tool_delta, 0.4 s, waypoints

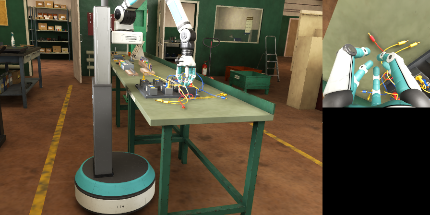R 145 264 1501, 0 100 -7, -1 7 100, 42, tips 0 -37 146, 15 -5 147, 15 20 147, -14 20 147, -15 -5 147. Base. Camera 1259, 1 26 96, 100 -4 0

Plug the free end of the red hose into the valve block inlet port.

R502483577501500500501t500499500i500500500m500501501r500500501l500500500
